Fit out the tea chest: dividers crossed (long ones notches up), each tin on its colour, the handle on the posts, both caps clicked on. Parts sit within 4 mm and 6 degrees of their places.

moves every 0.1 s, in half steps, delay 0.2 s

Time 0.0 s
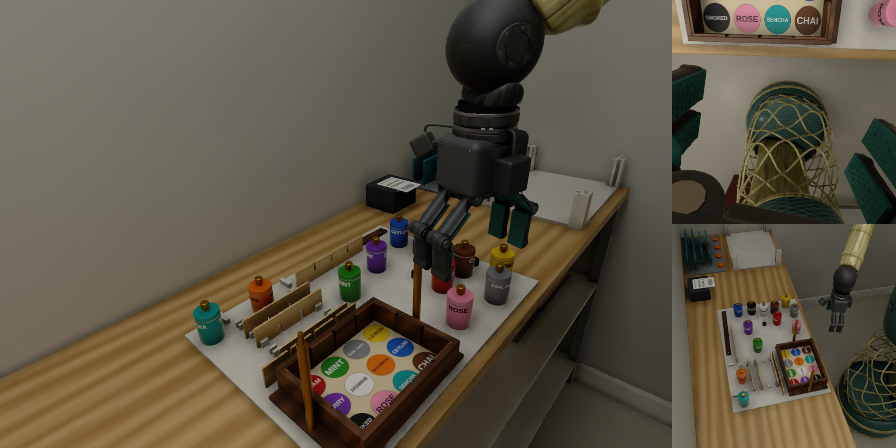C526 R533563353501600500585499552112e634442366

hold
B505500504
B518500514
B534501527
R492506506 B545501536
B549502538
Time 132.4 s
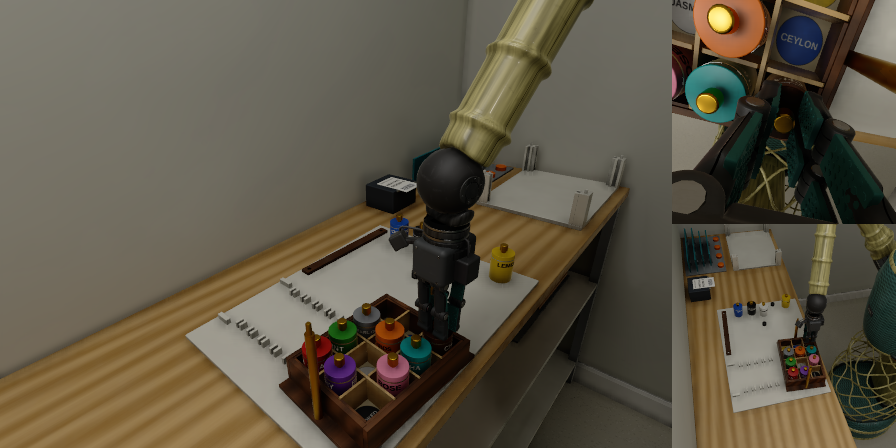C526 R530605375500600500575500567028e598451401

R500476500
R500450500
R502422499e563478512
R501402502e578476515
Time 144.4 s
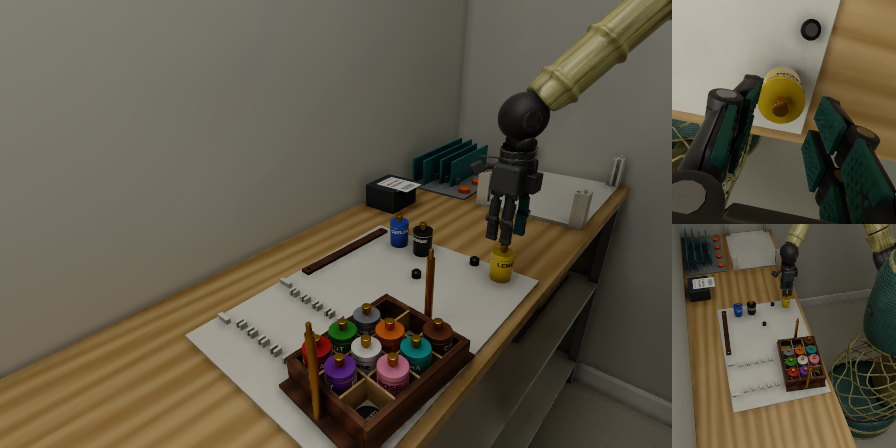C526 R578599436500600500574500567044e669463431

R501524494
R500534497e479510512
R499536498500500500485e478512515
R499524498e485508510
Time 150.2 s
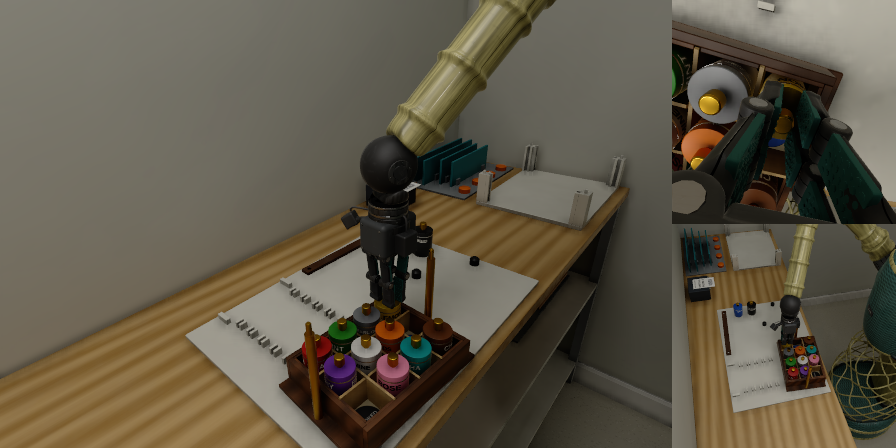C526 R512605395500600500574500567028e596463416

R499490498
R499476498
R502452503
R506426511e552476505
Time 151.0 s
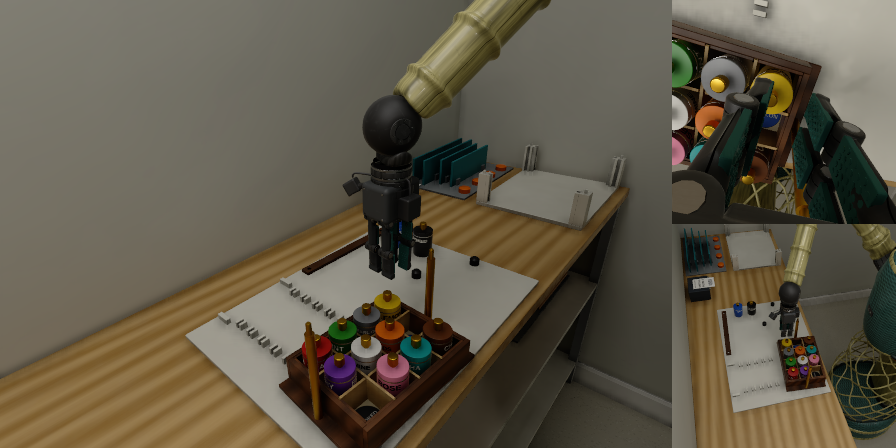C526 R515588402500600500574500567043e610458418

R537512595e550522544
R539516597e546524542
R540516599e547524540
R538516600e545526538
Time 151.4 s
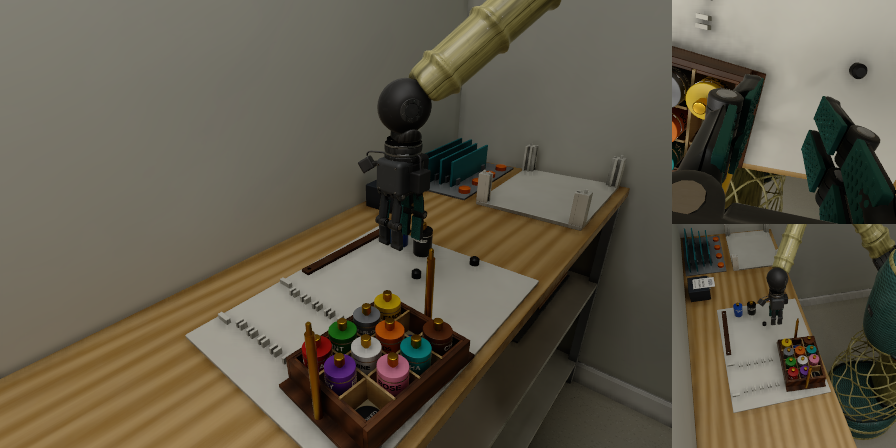C526 R523589422500600499574501567044e621462428

R538518600e545528538
R538518600e541530536
R539518597e542528533
R539516597e540530532
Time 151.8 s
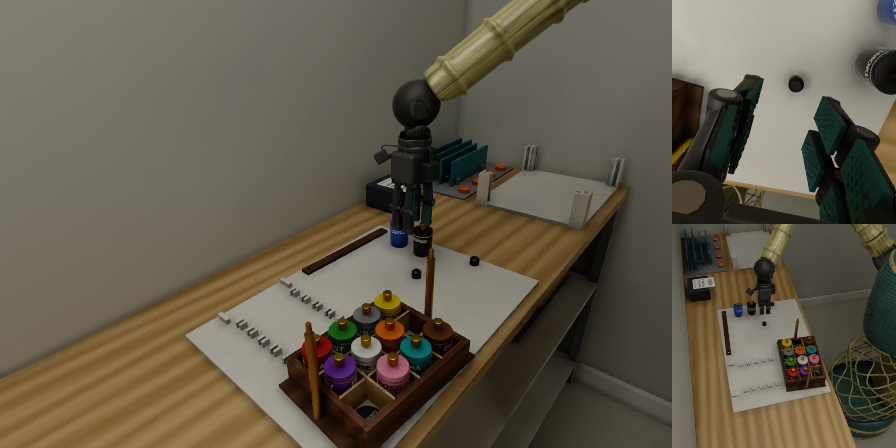C526 R530592441500600499574501567044e629467434

R535516589e534528527
R530514576e527524522
R519516553e515518516
R510520528e503514510
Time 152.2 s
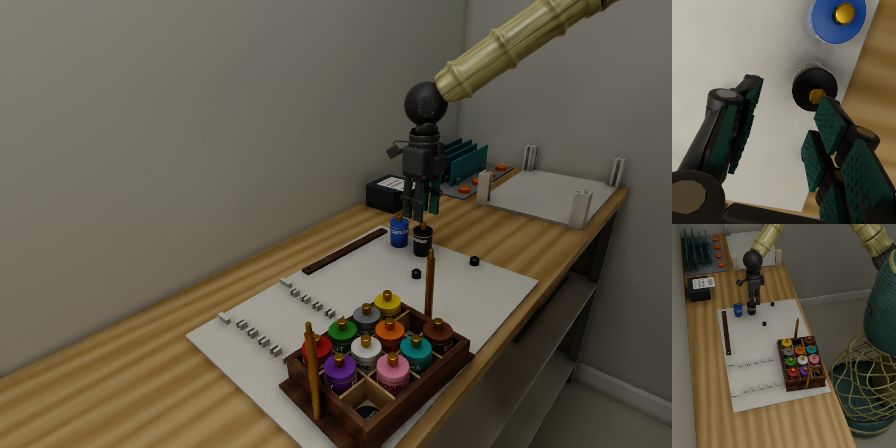C526 R538596461500600499574501567044e638474441

R502518509e497508505
R500510500e497502502
Re500498500
hold
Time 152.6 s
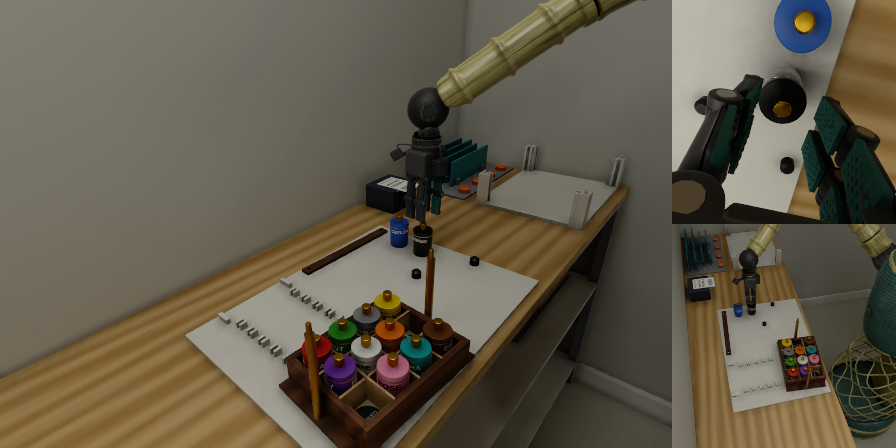C526 R540600466500600499574500567044e640478444

hold
hold
hold
R499498498
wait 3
R500512497
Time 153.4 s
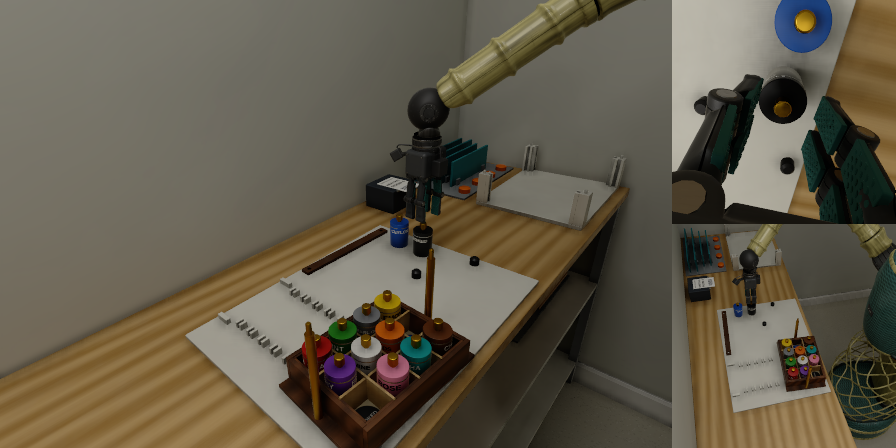C526 R540600466500600500574500567044e639477444

R502526496
R500534497
R502534499500500500485
R502524499
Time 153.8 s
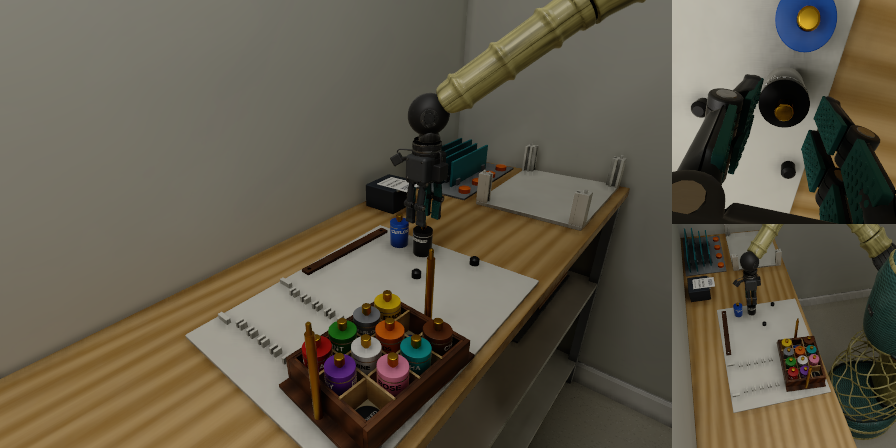C526 R540604466500600500574500567044e638479445

R500510500
hold
R499498498501500502471
Re504504502
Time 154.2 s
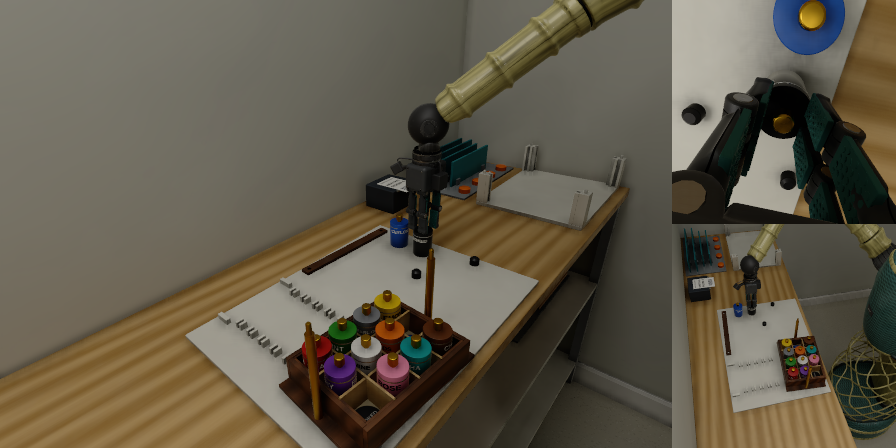C526 R540607466500600500574500567029e636480446

hold
R500500500
R500496500
R500482500
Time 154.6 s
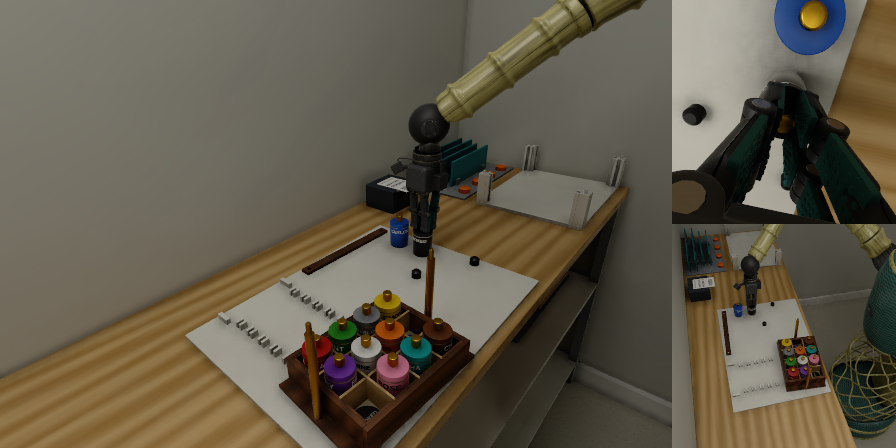C526 R540607466499600500574500567011e637480446

R499462496
R495434484e516472482
R488414466e516462475
R480422439e502456468
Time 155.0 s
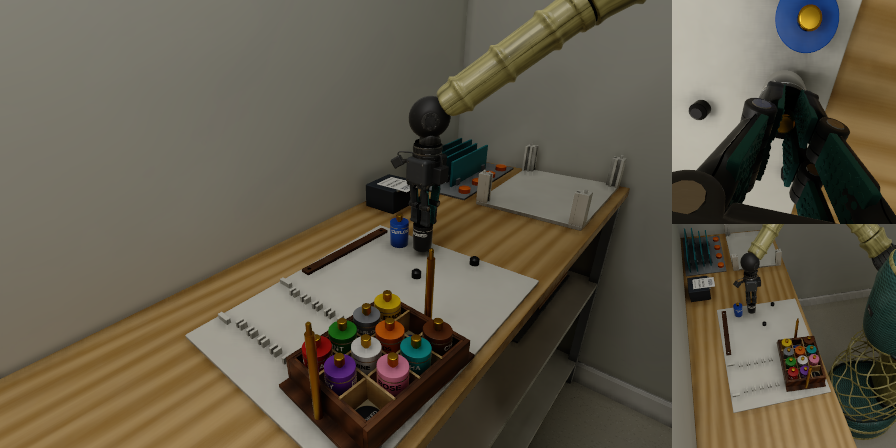C526 R540602465499600500574501567011e638478445

R472448413e481458464
R465470398e469462464
R462478395499500498500e461466464
R464484393e457470465
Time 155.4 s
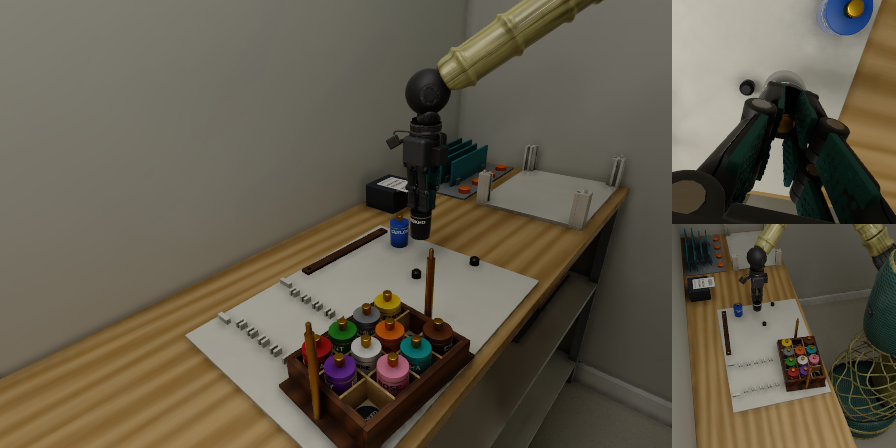C526 R534587448499600501574500567011e637467436

R463484392e457470462
R463484392e456470461
R463482392e455472459
R463484392e454474458
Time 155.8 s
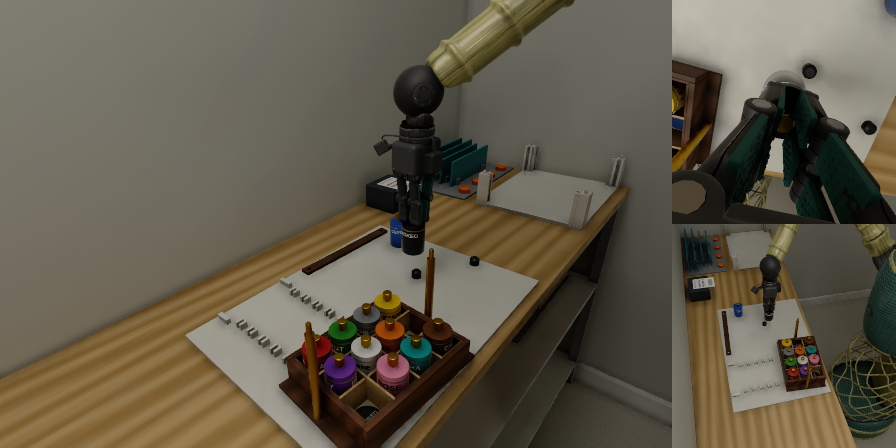C526 R527584425500600501574499567011e627460427

R464484393e454476455
R463484392e453476453
R463482392e451478452
R463484392e452480449
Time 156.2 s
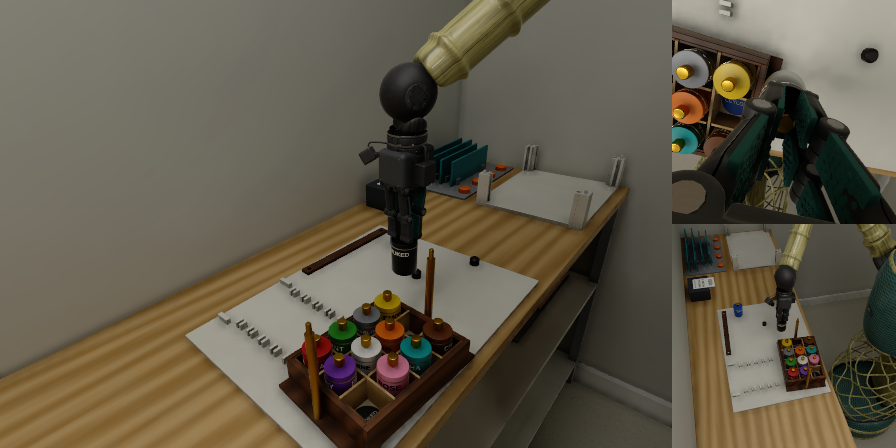C526 R520581406500600501574499567011e620456420

R464484393e452482449
R464484393
R464484393
R464484393e453490448
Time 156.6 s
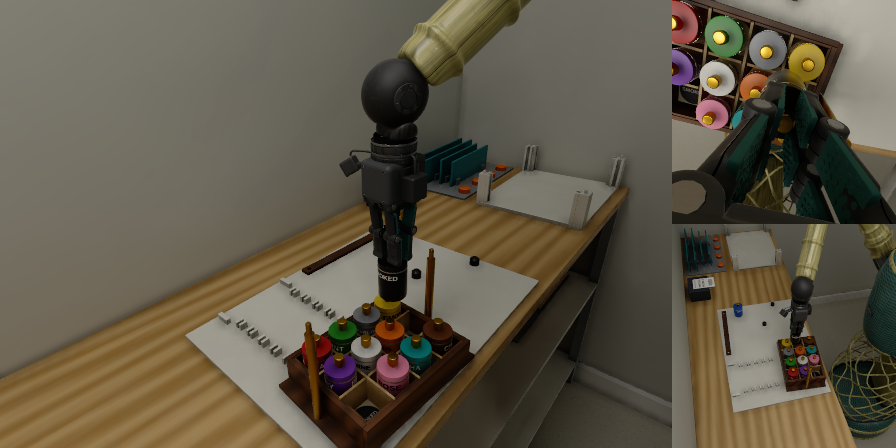C526 R511577380500600501574499567011e606450405

R464486396
R467500404
R470520414
R477550436e441518465
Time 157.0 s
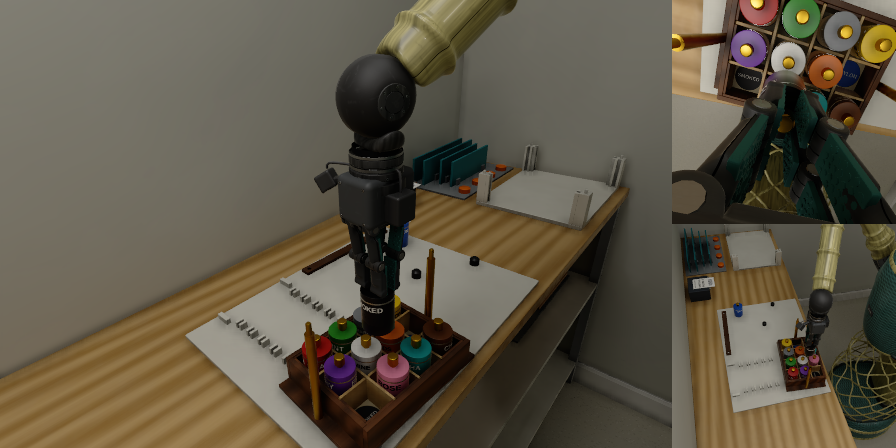C526 R504575358500600501574499567011e595448392

R485574461
R493570485
R498548497
R502524499
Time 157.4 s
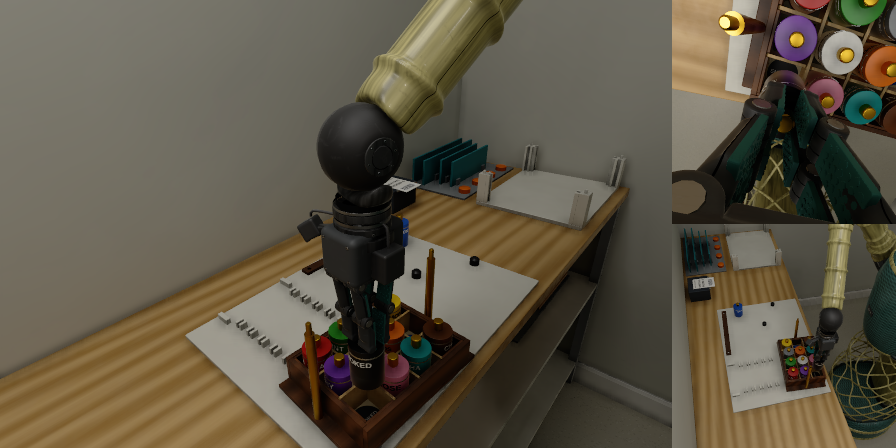C526 R500588348500600501574499567011e583452385

hold
hold
hold
hold
hold
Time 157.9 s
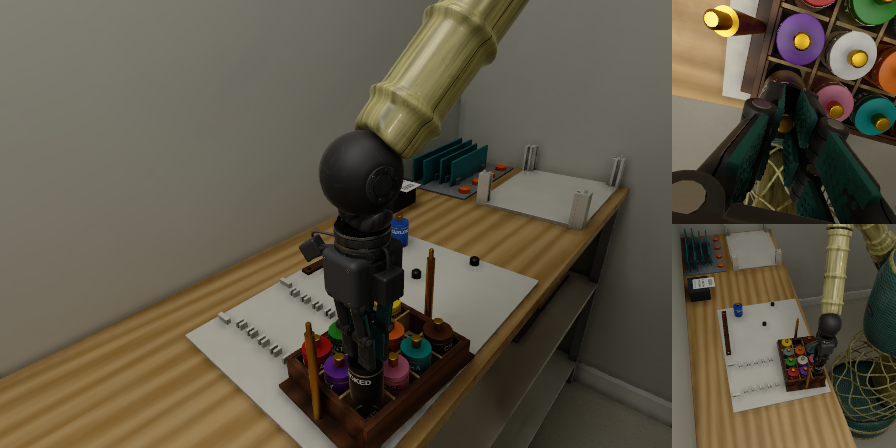C526 R500591348500600500574500567011e581452384

R501500502
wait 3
R500506500
R498514501
R498526501
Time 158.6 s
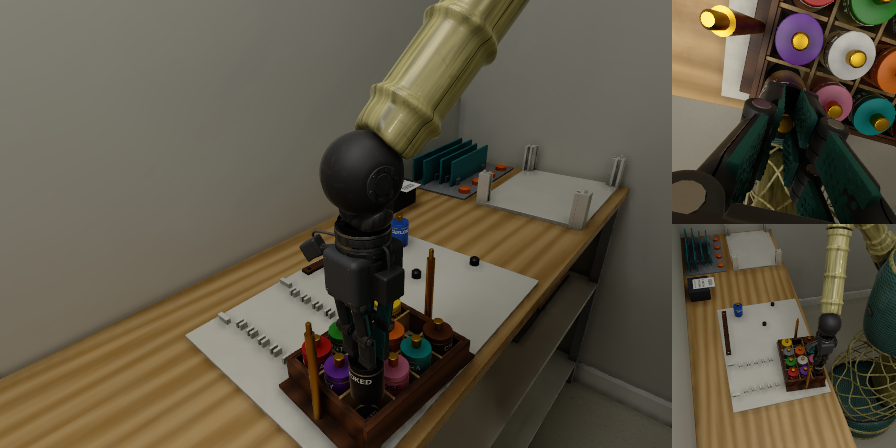C526 R500591348500600500574500567011e581453384

R500536500e477516503
R500544500e474520503
R500544500e473518496
R499536498e479514493
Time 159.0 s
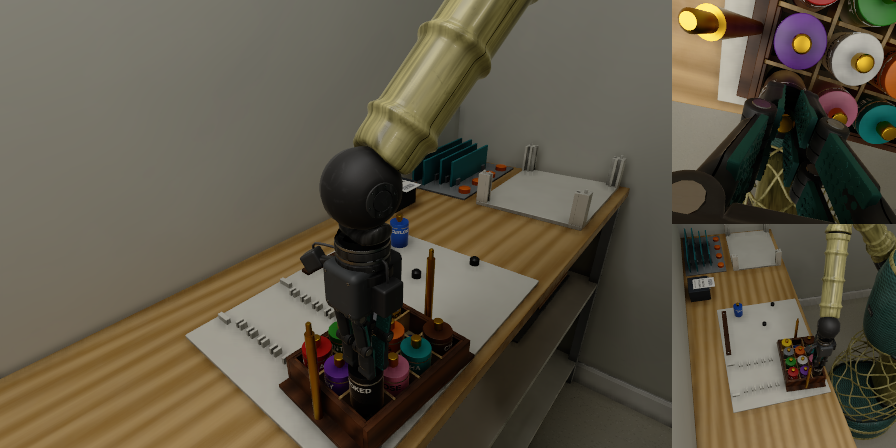C526 R500598348500600500574500567011e577456384

R500524500e485510494
R500512500e493504498
Re497500500
hold
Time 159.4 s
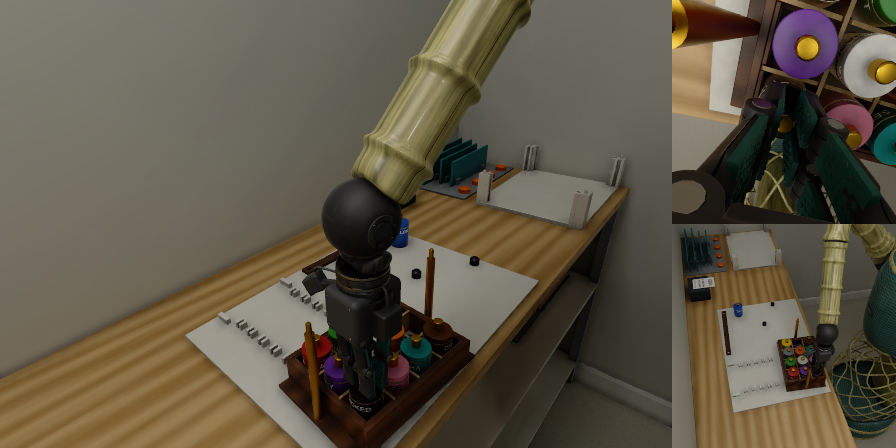C526 R500604348500600500574500567011e573458383

hold
R500502500500500500517
hold
hold
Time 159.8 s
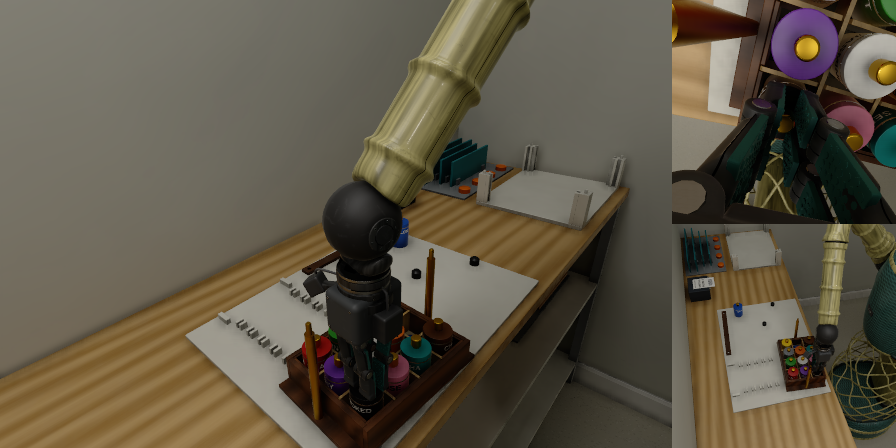C526 R500605348500600501574500567011e573458383

hold
R502496499
R502484499
R500466500
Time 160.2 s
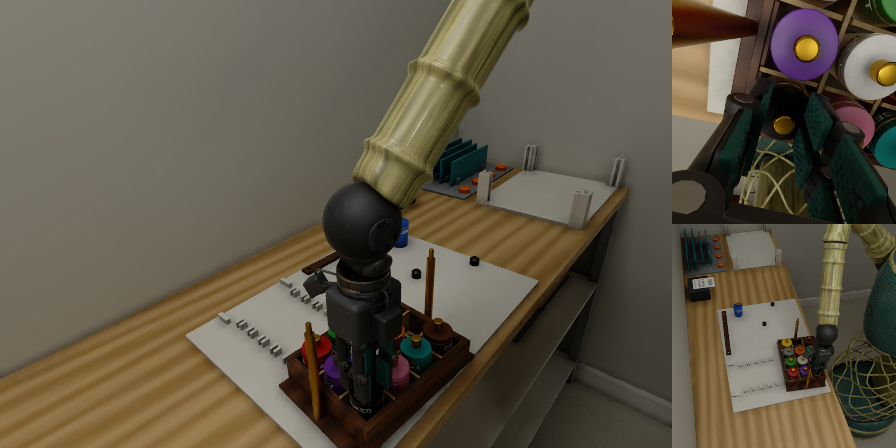C526 R500605348500600500574500567028e573458383

R502438509
R505418522
R510424548
R516442572499500498516e562490558
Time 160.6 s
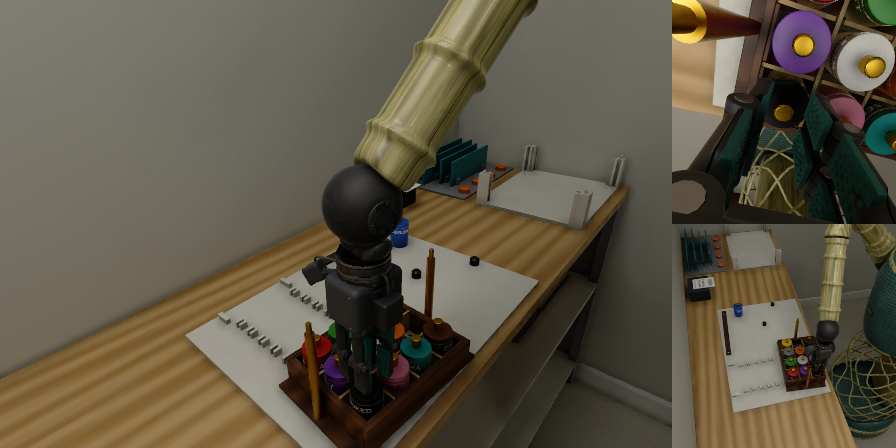C526 R500595349500600501574500567028e581453385

R519472592e553504567
R520496602e545510564
R521508603e540512560
R521508603e540514557
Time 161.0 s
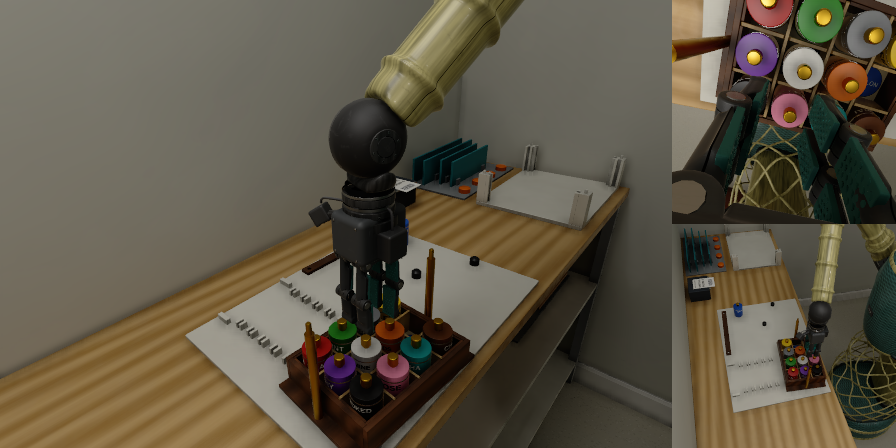C526 R504585365500600500574500567044e593453398

R522510605e541516555
R523512607e539518553
R522510605e540518550
R521508603e539520549
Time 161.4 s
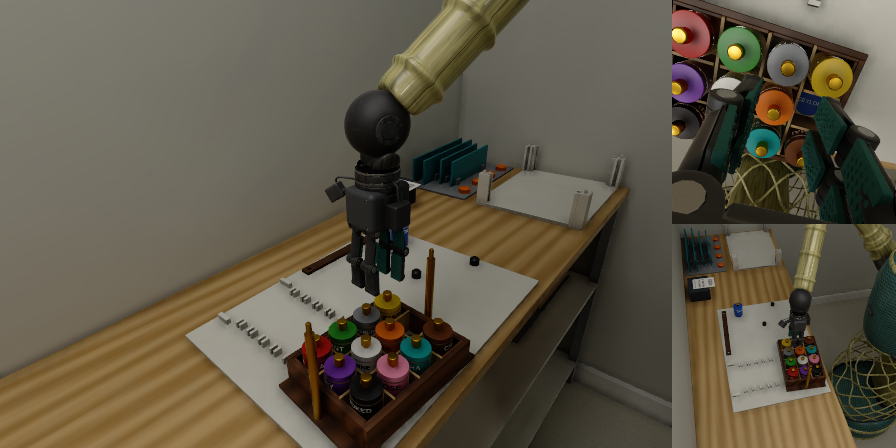C526 R508587388500600499574500567044e602456411

R521508603503500500500e539522549
R521510603
R521510603
R521510603
